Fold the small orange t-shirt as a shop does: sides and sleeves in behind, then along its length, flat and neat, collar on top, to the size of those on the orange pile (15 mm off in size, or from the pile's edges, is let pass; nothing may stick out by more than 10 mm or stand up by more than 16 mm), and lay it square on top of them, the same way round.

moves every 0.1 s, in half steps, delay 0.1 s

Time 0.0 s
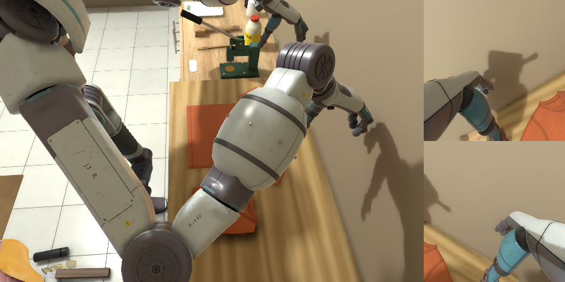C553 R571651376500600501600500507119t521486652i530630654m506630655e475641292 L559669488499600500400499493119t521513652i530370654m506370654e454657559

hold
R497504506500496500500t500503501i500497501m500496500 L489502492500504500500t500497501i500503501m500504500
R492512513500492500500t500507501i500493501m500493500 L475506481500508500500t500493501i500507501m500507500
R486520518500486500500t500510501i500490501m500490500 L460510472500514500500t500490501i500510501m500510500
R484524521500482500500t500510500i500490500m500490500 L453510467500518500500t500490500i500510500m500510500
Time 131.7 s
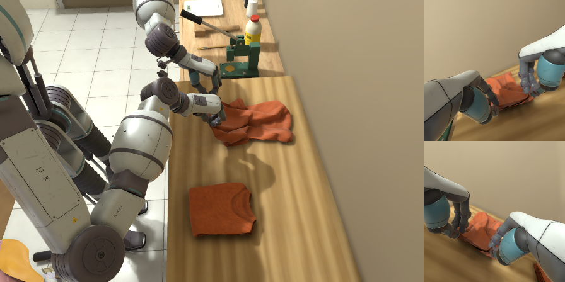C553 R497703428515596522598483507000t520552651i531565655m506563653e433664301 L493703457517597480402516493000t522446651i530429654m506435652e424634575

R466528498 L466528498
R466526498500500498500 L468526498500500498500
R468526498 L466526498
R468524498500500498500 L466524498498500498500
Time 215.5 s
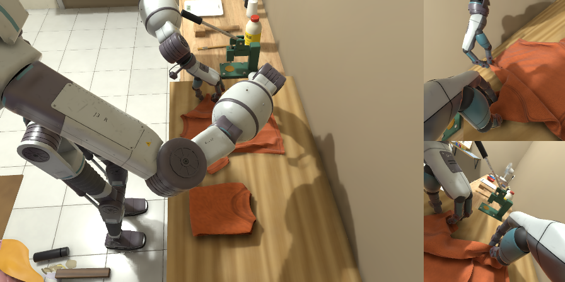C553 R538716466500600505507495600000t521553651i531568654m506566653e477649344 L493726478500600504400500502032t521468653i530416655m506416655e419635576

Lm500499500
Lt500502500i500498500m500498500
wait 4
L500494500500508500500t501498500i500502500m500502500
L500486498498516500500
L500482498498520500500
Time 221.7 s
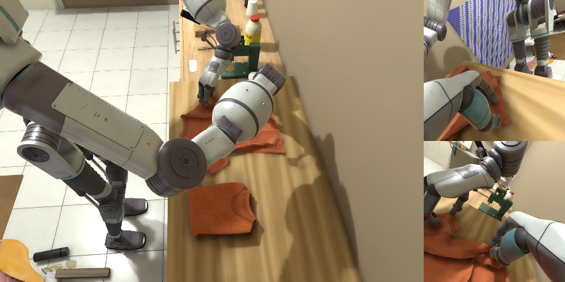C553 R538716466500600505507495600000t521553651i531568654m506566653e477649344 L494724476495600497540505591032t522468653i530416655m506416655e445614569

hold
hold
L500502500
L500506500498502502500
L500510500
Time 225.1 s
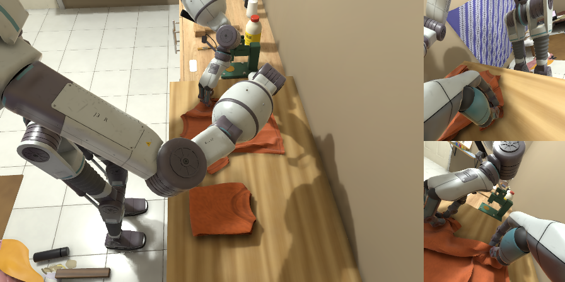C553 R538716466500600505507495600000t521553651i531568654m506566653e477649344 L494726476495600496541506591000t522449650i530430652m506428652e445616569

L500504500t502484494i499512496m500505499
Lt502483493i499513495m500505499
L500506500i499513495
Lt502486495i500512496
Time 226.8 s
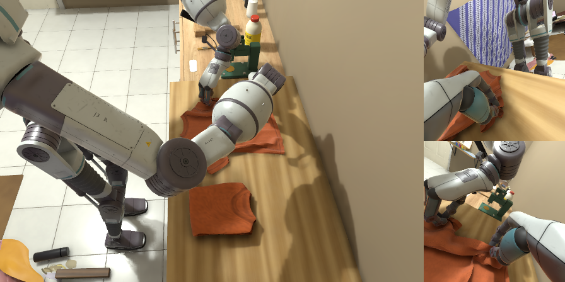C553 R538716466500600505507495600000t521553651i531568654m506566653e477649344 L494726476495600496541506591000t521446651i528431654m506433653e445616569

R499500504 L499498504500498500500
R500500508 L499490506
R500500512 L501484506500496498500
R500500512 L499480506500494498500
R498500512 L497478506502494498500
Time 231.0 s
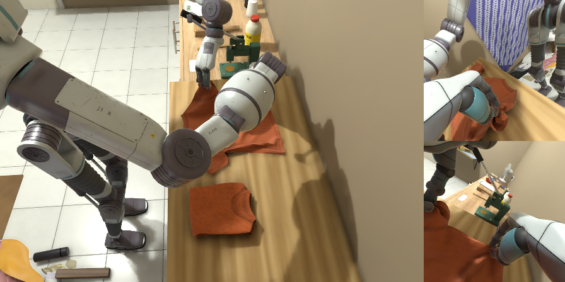C553 R539711472500600505507495600000t521553651i531568654m506566653e479647349 L492700471500600500518500598000t521446651i531432654m506433653e439600577

R501502486 L500500478502496498500
R501502486502496500500 L500502476502494498500
R501500486504496501500 L502502476502492498500
R501502486504496501500 L502502476504490501500
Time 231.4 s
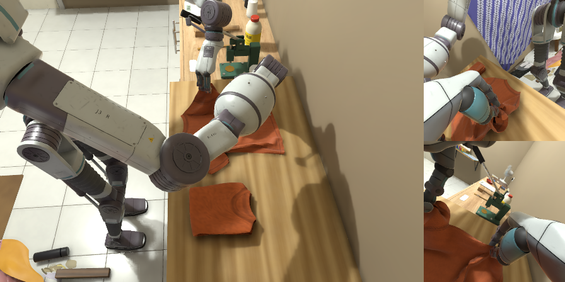C553 R539711469500600506505494600000t521553651i531568654m506566653e478647346 L492700467501600502516498599000t521446651i531432654m506433653e442600575

R501502484504496501500 L501502474504490501500e523490486
R501502482504496501500 L501504472504490499500
R501504482504494499500 L501508472504490499500
R501504482506494499500 L501510472506490499500
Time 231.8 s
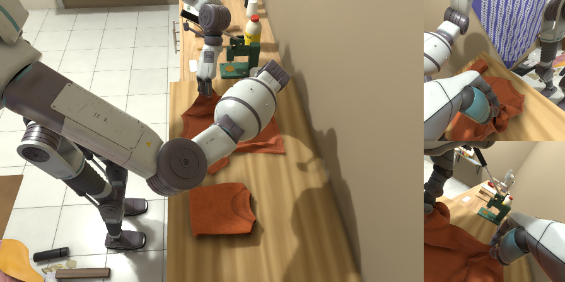C553 R539711466499600510502490600000t521553651i531568654m506566653e477649343 L492701461500600505508495600000t521446651i531432654m506433653e446599572

R503504482506496501500 L501514472506490499500
R501508482504496501500 L501516472504488499500
R501510484504494501500e494502491 L502516476504488499500
R501510484506494501500e494502491 L502516478506490499500
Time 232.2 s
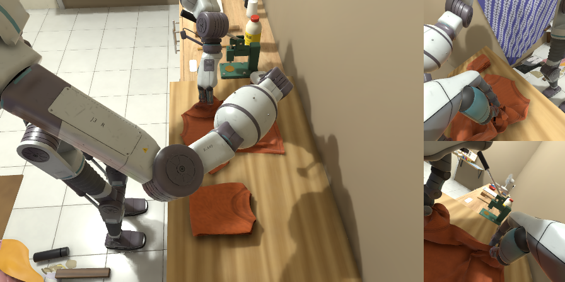C553 R540712463499599513498487599000t521553651i531568654m506566653e475650341 L493704456500600509501491600000t521446651i531432654m506433653e452599568

R501508484506494499500 L502516478506490499500t504477490
R501510486504496499500 L502518478504490499500e520504479
R502510488504496501500 L502520480502490498500i498517492e518504481
R502510488504496501500 L501518482502492498500e515508483
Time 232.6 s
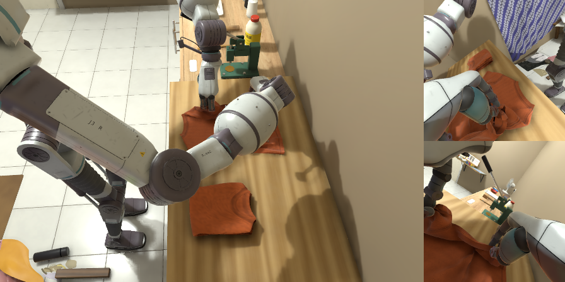C553 R540714459499598518494482598000t521553651i531568654m506566653e473651339 L493708451499599514492486599000t521446651i531432654m506433653e457600563

R498514489502496500500 L501520486504492499500
R500512492502496500500 L500520488504494499500
R503506493 L502516488502496498500
R501510492502498500500 L500518490502496500500
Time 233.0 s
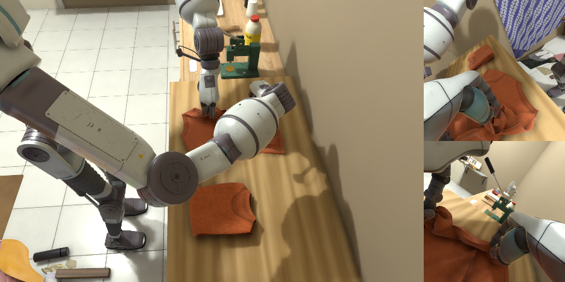C553 R540717457498598520491480598000t521553651i531568654m506566653e472653339 L493712447499599517486483598000t520446651i528433654m506433653e460602559

R499510494 L500516492
L499510494
R500500500 L500502498
hold
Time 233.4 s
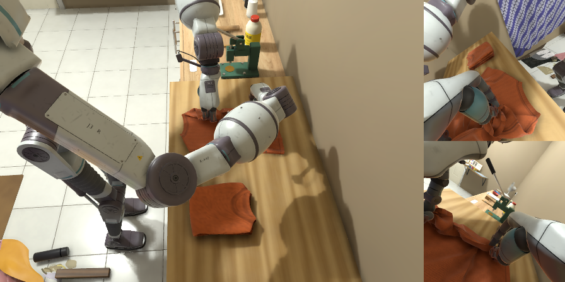C553 R540718455498598521490479597000t521553651i531568654m506566653e471654339 L493715445498598518484482597000t520446651i528433654m506433653e461605557

hold
hold
hold
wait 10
R499496504 L500490508
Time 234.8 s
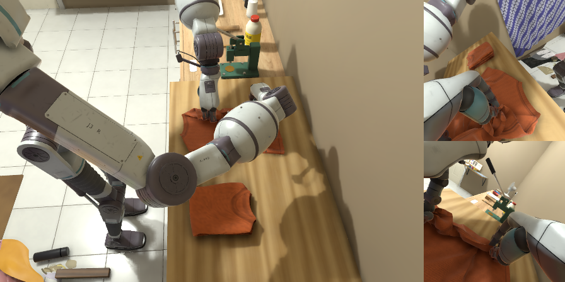C553 R540718456498598521490479597000t521553651i531568654m506566653e471654339 L493715445498598517484482597000t520446651i528433654m506433653e461605557

R500492508 L499480514498504500500
R500488510498502500500 L498474520498508500500
R498490512 L498476522498510502500
R498490512496504499500 L500476524496512501500
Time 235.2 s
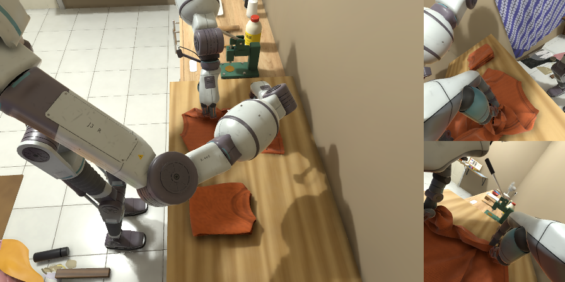C553 R540717457498598520490480597000t521553651i531568654m506566653e472653339 L493712448499599517487483598000t520446651i528433654m506433653e459602560

R500490512496504499500 L499476526496516501500
R501488514496504499500 L498480530495518503500e484482519
R499490516496504499500 L500484533493520505500e482488519
R499492516496506499500 L502490535493522503500
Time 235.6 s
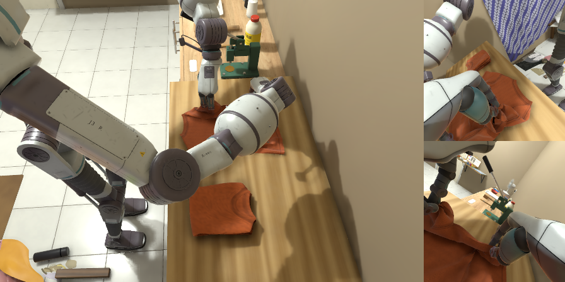C553 R540714460499598517493483598000t521553651i531568654m506566653e473652340 L493707454500599513499487599000t520446651i528432654m506433653e455598564

R499492516494506501500 L501494537493524503500
R499494516494506501500 L501500539493524503500
R499496518494506499500 L502502541493524503500
R499500518494506499500 L502504543495524503500
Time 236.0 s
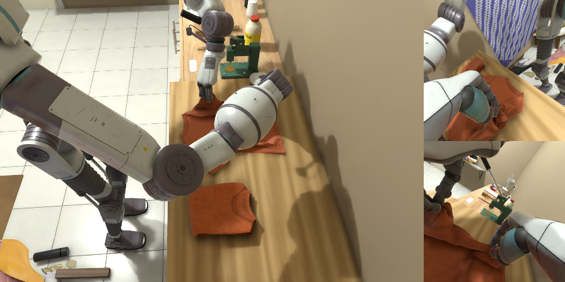C553 R540713463499599513497487599000t521553651i531568654m506566653e475650342 L493705461500600508516492598000t520446651i528432654m506433653e450599569

R499500518494506499500 L502504545495522503500
R501498518494506499500 L502504543493522503500e486506510
R498500520494506501500 L502506543493522503500
R499502518494506501500 L504506542495520503500
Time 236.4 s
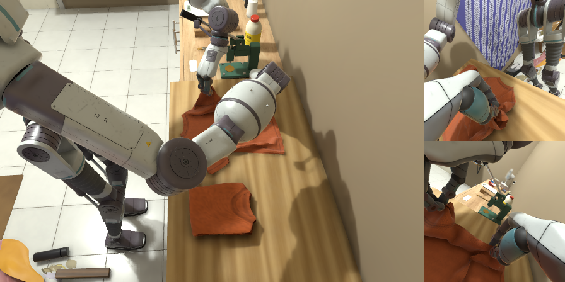C553 R539713467500600509502491600000t521553651i531568654m506566653e477649345 L493706471499600502534498594000t520446651i528432654m506433653e445602572

R499504518494506499500e510490514 L503508539497518504500
R499502518496506499500 L504510535498514502500
R499502518496504499500 L506512534498510502500
R499506516496504499500 L502518533500508502500
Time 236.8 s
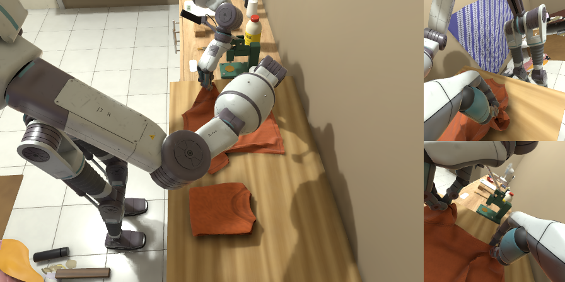C553 R539713470500600505506495600000t521553651i531568654m506566653e479647348 L494707478498600499545502589000t520446651i528432654m506433653e443604574

R499506516496504499500 L502518531500506502500
R499504516496504499500 L505518527
R499506514 L505518525e496500501
R500508512498502500500 L502518523e497498504
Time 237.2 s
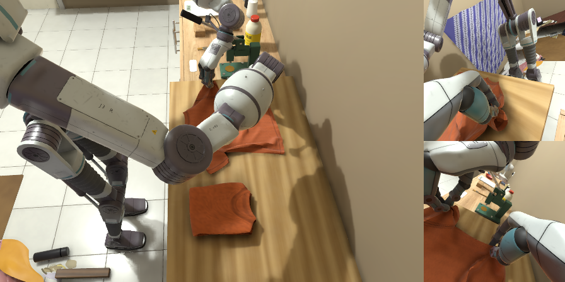C553 R539714474501600501509499600000t521553651i531568654m506566653e480647352 L495711486497600498550504587000t520446651i528432654m506433653e442606574

R500506510 L502516521
R497506507 L500516510
L500512498
R500498500500500500500 L500514492
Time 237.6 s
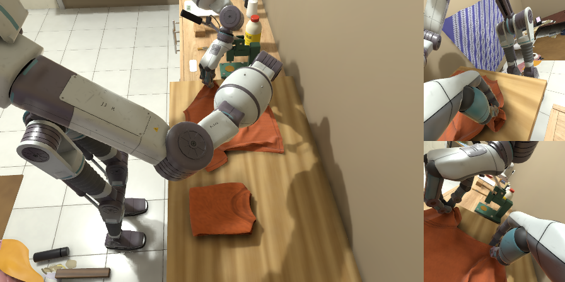C553 R539716476501600500510500599000t521553651i531568654m506566653e480647354 L495715490497600498550504587000t520446651i528432654m506433653e441607575

L498518491
L498518491
L498518489
L496518487
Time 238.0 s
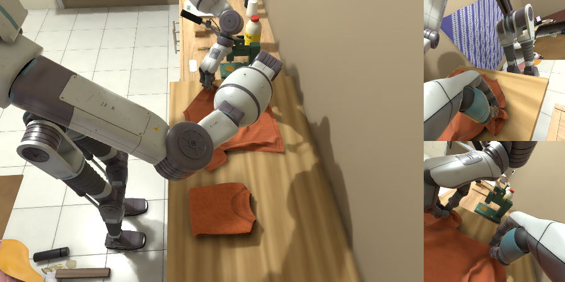C553 R539716476501600500510500599000t521553651i531568654m506566653e480647354 L495718488496600498550503587000t520446651i528432654m506433653e442609573

L497516485
L497514485
L497512485
L494512487
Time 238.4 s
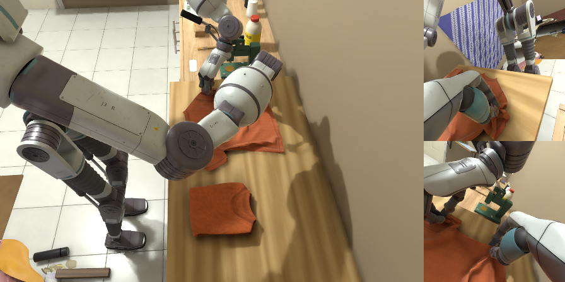C553 R539716476501600500510500599000t521553651i531568654m506566653e480647354 L494722485497600498550503587000t520446651i528432654m506433653e444611571

L496510489
Lt504485494i501512495m500504498
Lt502500500i502502499m500498500
Lt501510502i502495501m500493501
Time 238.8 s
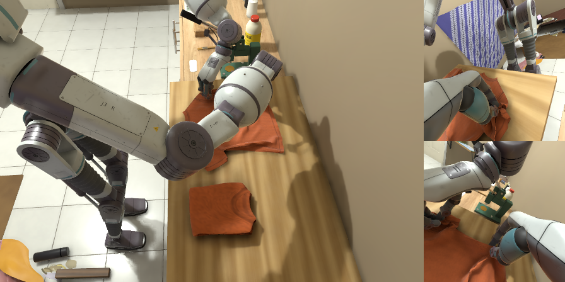C553 R539716476501600500510500599000t521553651i531568654m506566653e480647354 L493724483497600498550503587000t520447651i528432654m506433653e444613570

Lt501512502i501494501m500493501
Lt500512502i500494501
Lt500505501
Lt500501500i500499500
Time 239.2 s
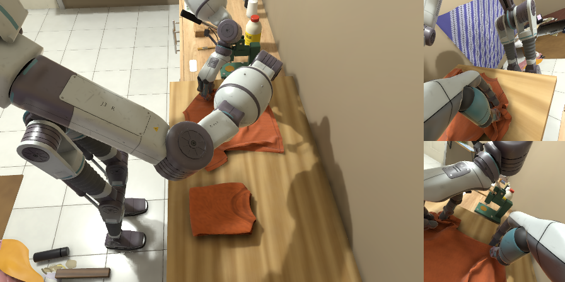C553 R539716476501600500510500599000t521553651i531568654m506566653e480647354 L493724483497600498550503587011t521458653i530426655m506426654e444613570

Lt500501500i500499500m500499500
Lt500504500i500495500m500495500
L500500502t500501500i500498500m500498500
L499498504t500504500i500496500m500496500e500492500
L500496502t500502500i500499500m500499500
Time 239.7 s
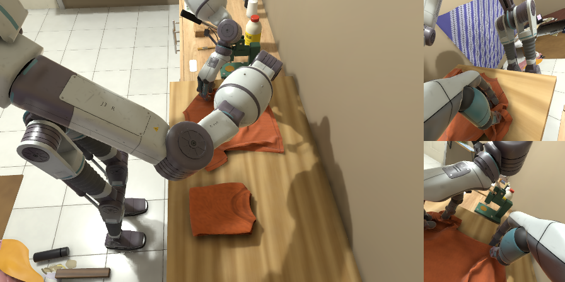C553 R539716476501600500510500599000t521553651i531568654m506566653e480647354 L493724483497600498550503587018t521461653i530422655m506422654e444613571

L500492502t500505500i500496500m500496500
L496494501t500501500i500499500m500499500
L498492502t500504500i500496500m500496500
L498490502t500506500i500494500m500493500
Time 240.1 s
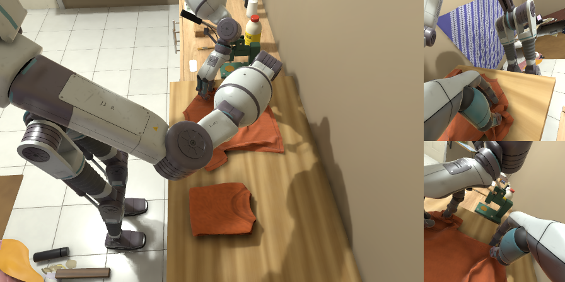C553 R539716476500600500510500599000t521553651i531568654m506566653e480647354 L493723484497600498550503587025t521465653i530419655m506419654e444611571

Lt500510500i500491500m500490500
Lt500509500i500491500m500492500
Lm500495500
hold
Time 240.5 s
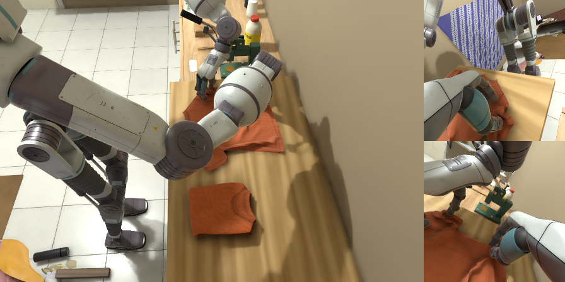C553 R539716476501600500510500599000t521553651i531568654m506566653e480647354 L493721484497600498550503587045t521475653i530409655m506409654e443610571

hold
L500504500t500498500i500502500m500502500
L498508502
L497512504
L497512504
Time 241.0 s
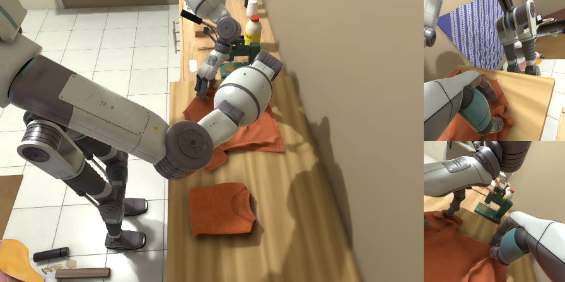C553 R539716476501600500510500599000t521553651i531568654m506566653e480647354 L493722484497600498550503587046t521475653i530409655m506409654e443611571

L498512502
L498510502
hold
hold
